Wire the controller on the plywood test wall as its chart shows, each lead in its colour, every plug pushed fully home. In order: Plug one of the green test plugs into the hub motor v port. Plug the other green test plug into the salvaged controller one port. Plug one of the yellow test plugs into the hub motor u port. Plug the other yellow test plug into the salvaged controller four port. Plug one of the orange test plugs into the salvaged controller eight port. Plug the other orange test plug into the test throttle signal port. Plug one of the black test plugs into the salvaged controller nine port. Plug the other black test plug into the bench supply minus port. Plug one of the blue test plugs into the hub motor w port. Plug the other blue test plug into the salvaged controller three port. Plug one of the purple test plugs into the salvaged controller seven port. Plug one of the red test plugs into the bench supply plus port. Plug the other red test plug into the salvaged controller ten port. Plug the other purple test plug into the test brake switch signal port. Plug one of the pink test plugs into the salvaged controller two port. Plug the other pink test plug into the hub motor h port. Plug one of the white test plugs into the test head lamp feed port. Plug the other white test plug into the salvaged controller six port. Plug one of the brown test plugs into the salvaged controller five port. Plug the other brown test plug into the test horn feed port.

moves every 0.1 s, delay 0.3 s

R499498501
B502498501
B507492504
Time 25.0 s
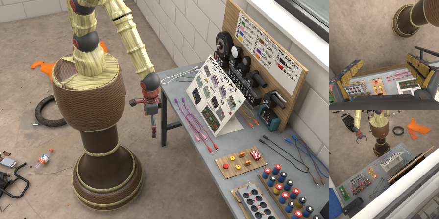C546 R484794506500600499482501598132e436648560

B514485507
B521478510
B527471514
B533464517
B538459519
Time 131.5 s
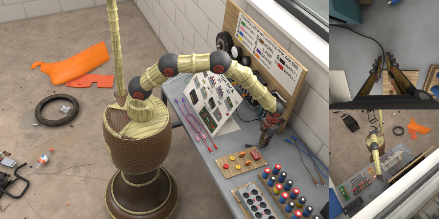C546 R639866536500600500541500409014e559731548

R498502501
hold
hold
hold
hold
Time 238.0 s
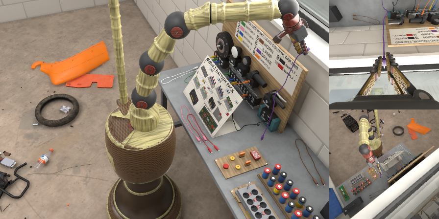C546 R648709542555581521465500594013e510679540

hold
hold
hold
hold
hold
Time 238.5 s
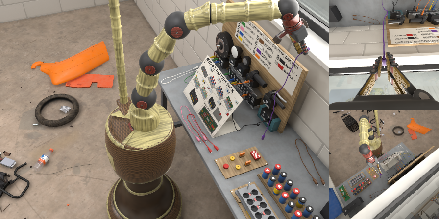C546 R648709542555581521465500594013e510679540

hold
hold
hold
hold
hold
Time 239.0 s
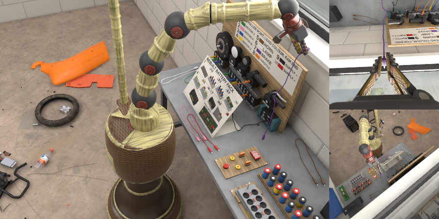C546 R648709542555581521465500594013e510679540

hold
hold
hold
hold
hold
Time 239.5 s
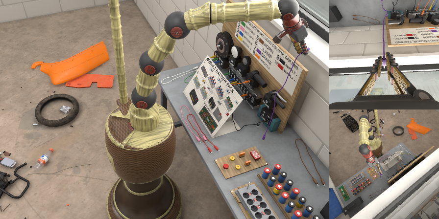C546 R648709542555581521465500594013e510679540

hold
hold
hold
hold
hold
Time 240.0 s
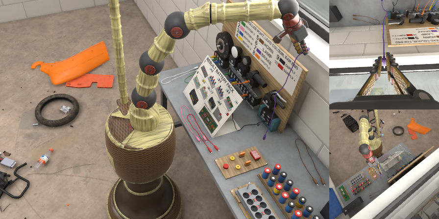C546 R648709542555581521465500594013e510679540

hold
hold
hold
R499505502
R500512504
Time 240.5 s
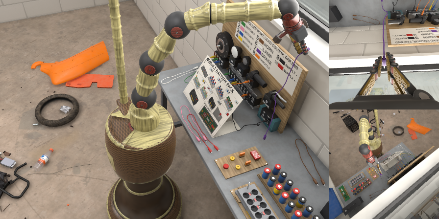C546 R648709542555581521465500594013e510679540

R501519506500500501500
R502523507
R503525508499500501500
R501526509499500501500
R498527511499500502500
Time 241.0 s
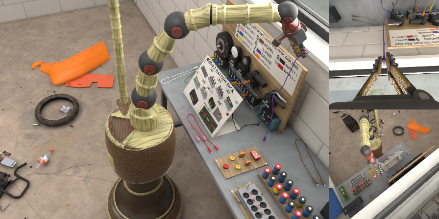C546 R649715543554582521465500594013e510679540

R494528513499500503500
R486529516498500504500
R480529520498500505500
R475530523498500506500
R474530525498500507500
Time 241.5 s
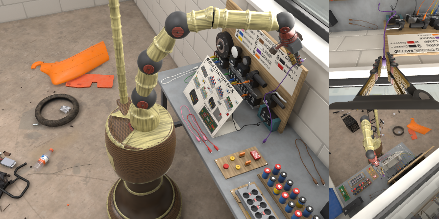C546 R650731549551584519465500594013e510680542

R474531525497500507500
R474532526496500507500
R474532528496500506500
R474532529496501506500
R474534531496501506500
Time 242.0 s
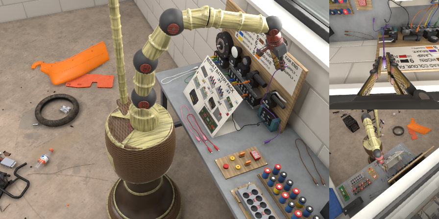C546 R638748561542590515465501594013e505679546

R474534532495501506500
R475535533495501506500
R475535534494501505500
R476536535494501505500
R477535536494500505500
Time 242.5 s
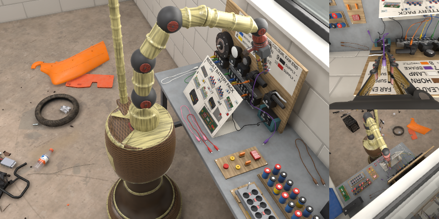C546 R625767578532594506466505594013e503679551

R479534537495500504500
R480534538495500503500
R482533540494499503500
R484532541494499502500
R485533542494499502500
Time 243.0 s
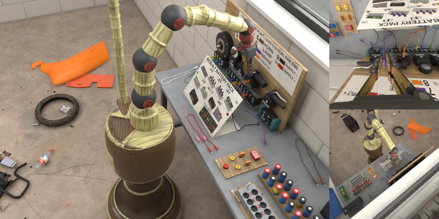C546 R614786598525597495467513593013e507682559

R486532542495498501500
R490532540495498501500
R495534537495499500500
R502536532496500501500
R508536527498500501500
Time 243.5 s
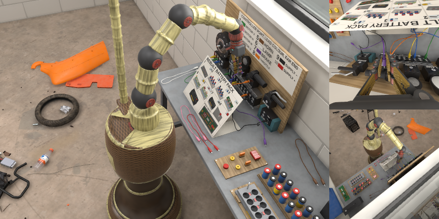C546 R607804620521596484464523591013e515690574

R512536519499499500500
R512536512
R509536502
R506535494
R505534489
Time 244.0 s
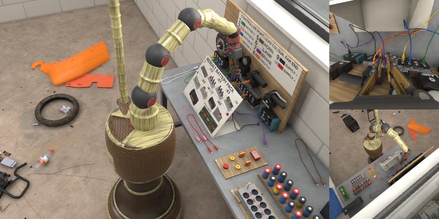C546 R611826636520595478463528589013e528706593

R505533488501500499500
R505532489501500498500
R504529490502500496500
R503522492502500495500
R501515494502500496500
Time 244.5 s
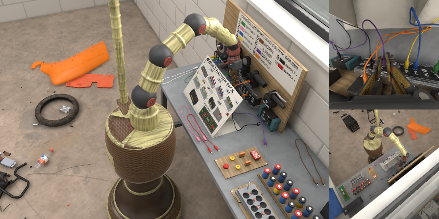C546 R614845633521595478464528589013e535714595

R500507496
R500501498
hold
hold
hold
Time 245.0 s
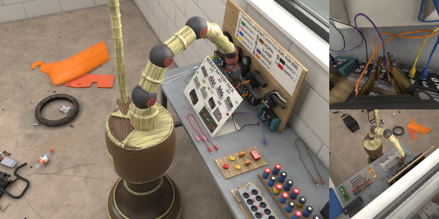C546 R615853630526595480465528589013e536717595

hold
R500498497
R501498497
hold
R500498498
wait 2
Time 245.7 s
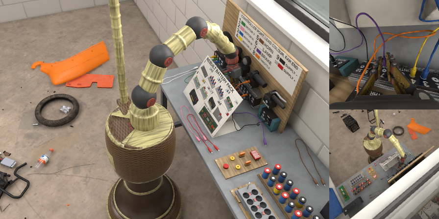C546 R615852630526595480465528589013e536717595

R503498500
R506498502500500499500
R508499502
R507499502
R507499502
R507497502
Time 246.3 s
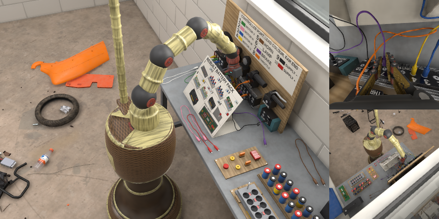C546 R618852631526594480465528589013e537718595

R509497502
R510497503
R511496504501500499500
R513496504
R511496504
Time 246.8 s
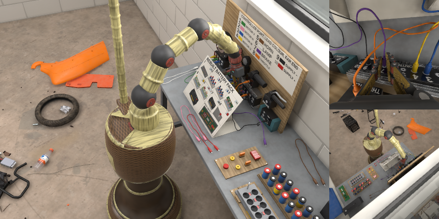C546 R620852632525595480465528589013e539720596

R507496502
R503496501
R499497499
R498497499
hold
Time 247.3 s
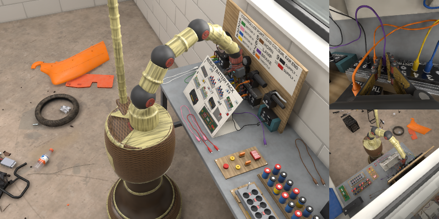C546 R622853632526595481465528589013e540721596

hold
R498497498500500500510
R498497498500500500506
hold
hold
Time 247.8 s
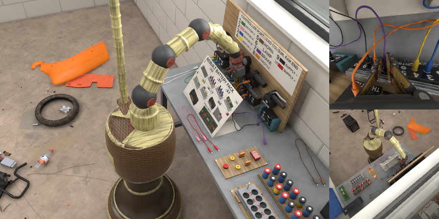C546 R622853632526595480465528589013e539720596

hold
hold
R500499499
hold
hold
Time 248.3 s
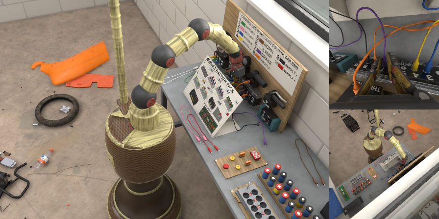C546 R621852632526595480465528589019e539720596

hold
R495492499500500501500
R490485500499500502500
R485473501499500503500
R482465503498500504500
R485455506
